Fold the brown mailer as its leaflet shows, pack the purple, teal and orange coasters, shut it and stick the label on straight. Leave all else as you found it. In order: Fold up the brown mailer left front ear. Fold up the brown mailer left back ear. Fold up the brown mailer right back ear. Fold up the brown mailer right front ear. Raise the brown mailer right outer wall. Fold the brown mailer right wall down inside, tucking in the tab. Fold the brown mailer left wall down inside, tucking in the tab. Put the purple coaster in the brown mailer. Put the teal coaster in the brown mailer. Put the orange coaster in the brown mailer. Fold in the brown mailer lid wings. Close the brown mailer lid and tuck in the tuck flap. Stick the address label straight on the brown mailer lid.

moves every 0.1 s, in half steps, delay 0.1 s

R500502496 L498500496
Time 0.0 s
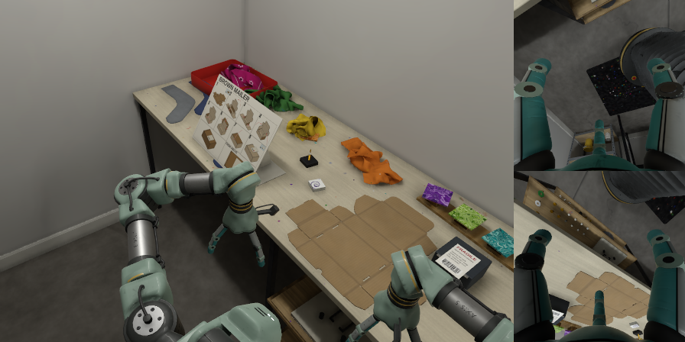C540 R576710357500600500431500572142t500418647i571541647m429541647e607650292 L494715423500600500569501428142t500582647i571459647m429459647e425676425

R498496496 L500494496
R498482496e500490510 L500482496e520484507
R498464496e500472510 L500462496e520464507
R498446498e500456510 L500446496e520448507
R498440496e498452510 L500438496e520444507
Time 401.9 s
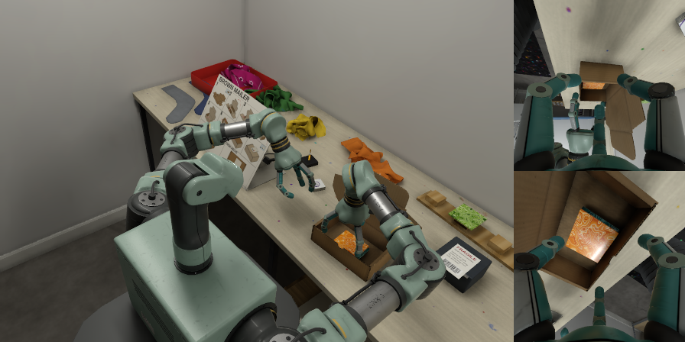C540 R574722442508599507427510433123t500434648i561535647m439536647e584670368 L541714482545584470519524595061t500538647i533481646m466481647e443677487

Rt500491499
hold
Rt500496499
Rt500498499
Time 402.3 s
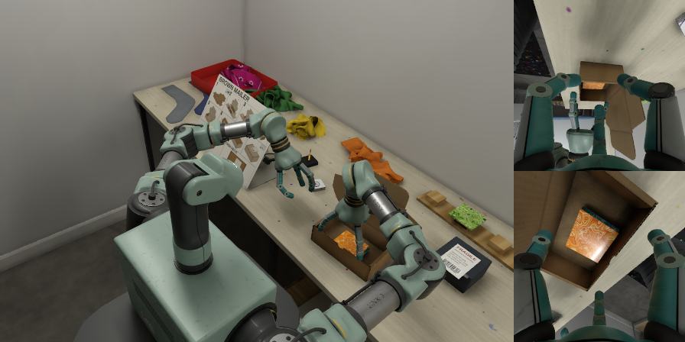C540 R574722442508599507427510433142t500420647i571541646m429541646e584670368 L541714482545584470519524595061t500538647i533481646m466481647e443677487

R498500496502502500500t500506499i494497500m506497500 L502496498502502498500
R500500498502510502500t500513500i489494500m511494500 L508490502502506496500
R504502500504518504500t500512500i489494500m511494500 L514482508504512494500
R506502502504522506500t500510500i490494500m510494500 L520478511504516492500
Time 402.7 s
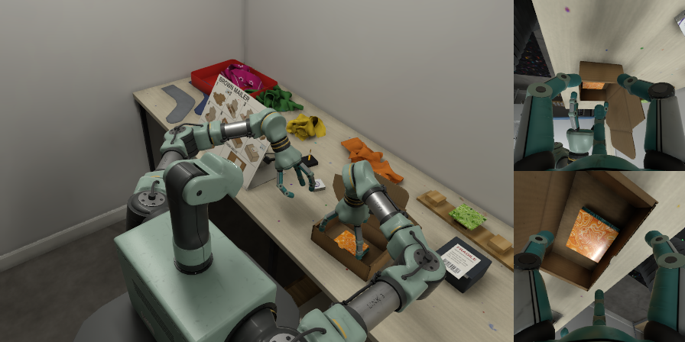C540 R574722442508599507426511434136t500424647i566538647m434538647e584670367 L541713482546584470520523595061t500538647i533481646m466481647e443677487

R506502502506524506500t500506500i490494500m511494500 L520476513504516490500
R506500502506524506500t500505500i490494500m511494500 L520476515504516490500
R506502500504524506500t500504500i490494500m511494500 L518476515504516492500
R504500500504524506500t500506500i490494500m511494500 L520476513504516492500
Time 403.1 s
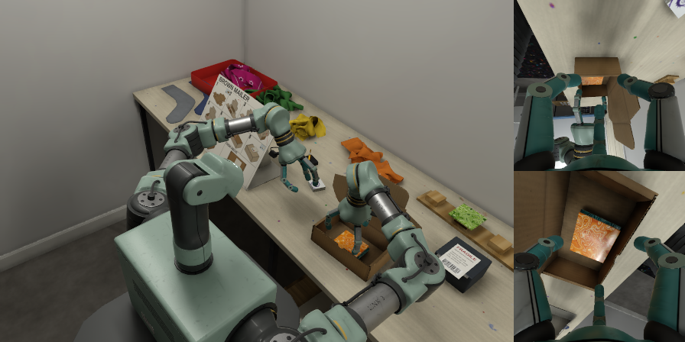C540 R575723443505599509417509445109t500435647i553531647m448530647e585672367 L545710485547582467530520593061t500538647i533481646m466481647e447675487

R504502500504524506500t500507500i490494500m511494500 L520478513504516492500
R506500500506524506500t500509500i490494500m510494500 L520478511504516492500
R506502502506524506500t500509500i490494500m510494500 L520476511506516492500
R506500500506524508500t500509500i490494500m510494500 L520476513506516492500
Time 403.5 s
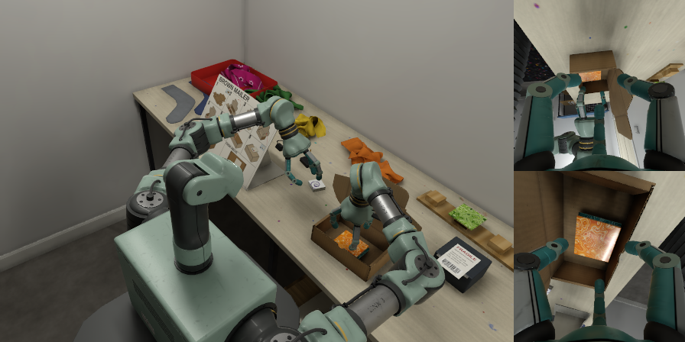C540 R576723444503599511409507458085t500443647i542524647m460523647e585674367 L548705488547581464540516590061t500538647i533481646m466481647e452672487

R504502500504524506500t500509500i490494500m510494500 L520476513504516492500
R506500500504524506500t500511500i491495500m504497500 L520478513504516490500
R504502502504524506500t500512500i495497500m504497500e490508512 L520478511504516490500
R504502502506524506500t500512500i497498500 L520480511506516490500
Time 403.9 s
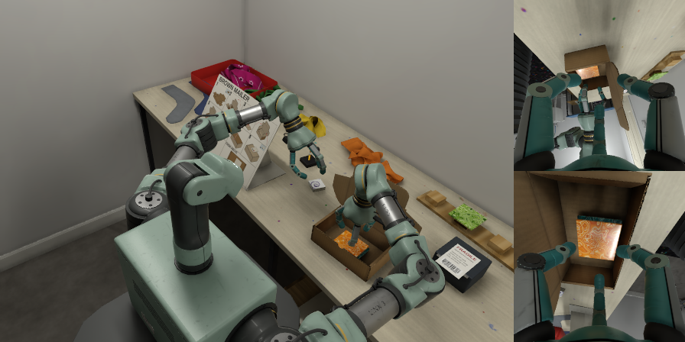C540 R577723445501599513404504472061t500455647i530518647m470517647e585676366 L552701491547579462550512586061t500538647i533481646m466481647e458669486

R504502502506524506500t500501499i497498499m503499499 L522480511506516492500
R506500500506522506500t500508498i487492496m513493496 L522482511506516490500
R506500500504522506500t500505500i499500500m501500500 L524482509506514490500
R506500500504524506500t500511498i490494497m510494497 L528490511506510488500
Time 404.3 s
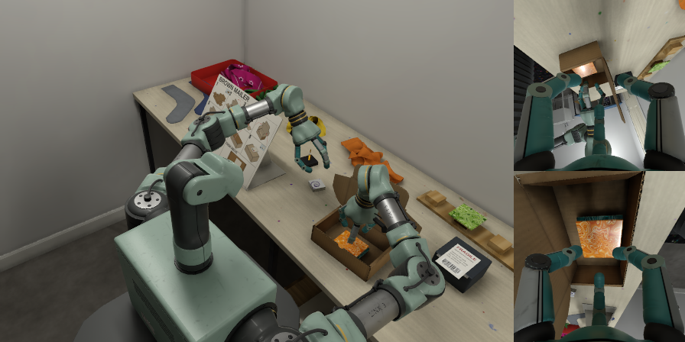C540 R578723446499599516401501487047t500463646i525514646m474515646e585677365 L556698494548578459559506580061t500538647i533481646m466481647e464666484

R504502502504524506500t500501501i506504502m495503502 L532496509508504486500
R504500502506524506500 L534504509508502486500
R504502502506524506500i507504502e492508512 L534508507509500484500
R504500500506524506500 L536510503507498484500
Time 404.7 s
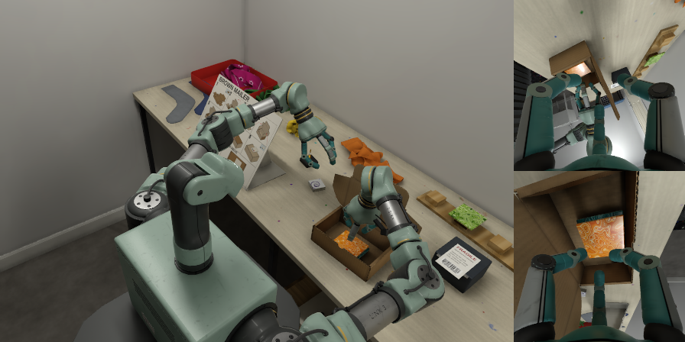C540 R580724447498598519400497501041t500470646i524514646m476514646e585679365 L562696498552576460563498578061t500538647i533481646m466481647e470664483

R504502500504524506500m498501500 L534514499505496484500
R506500500504524506500 L532516495502496486500
R504502500504522506500 L528518493502496486500
R502500500
